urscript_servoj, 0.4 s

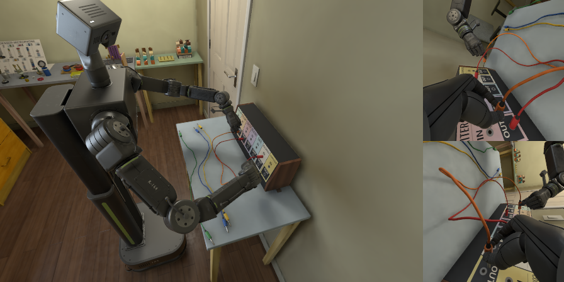R joints 36 44 -44 81 91 -47 -100, 593 -206 114, 60 7 -80, -9 100 2, 3, tips 13 27 104, 13 48 105, 6 38 53, -8 36 47, -18 35 43. L joints 56 28 -61 76 80 -54 -66, 609 64 157, 38 -2 -92, 3 100 -1, 3, tips 13 -28 104, 13 -49 105, 6 -38 53, -8 -36 47, -18 -35 43. Torso joints 812. Base. Camera 238 -688 851, 21 70 -68, 96 -29 1
servoj([0.6364, 0.7618, -0.7757, 1.4207, 1.5839, -0.8167, -1.7455]) # right
rq_move(245) # right
set_thumb([0.013, 0.027, 0.104]) # right
set_index([0.013, 0.048, 0.105]) # right
set_middle([0.006, 0.038, 0.053]) # right
set_ring([-0.008, 0.036, 0.047]) # right
set_little([-0.018, 0.035, 0.043]) # right
servoj([0.9834, 0.4917, -1.0714, 1.3276, 1.3998, -0.9475, -1.1592]) # left
rq_move(245) # left
set_thumb([0.013, -0.028, 0.104]) # left
set_index([0.013, -0.049, 0.105]) # left
set_middle([0.006, -0.038, 0.053]) # left
set_ring([-0.008, -0.036, 0.047]) # left
set_little([-0.018, -0.035, 0.043]) # left
set_torso([0.812])
set_base([0.000, 0.000, 0.0000])

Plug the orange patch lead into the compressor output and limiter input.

servoj([0.6420, 0.7136, -0.7748, 1.3352, 1.5949, -0.8135, -1.8113]) # right
rq_move(255) # right
set_thumb([0.015, 0.041, 0.100]) # right
set_index([0.015, 0.037, 0.101]) # right
set_little([-0.018, 0.034, 0.044]) # right
servoj([1.0329, 0.4244, -1.0711, 1.1909, 1.4457, -1.0301, -1.1526]) # left
rq_move(255) # left
set_thumb([0.015, -0.041, 0.100]) # left
set_index([0.015, -0.037, 0.101]) # left
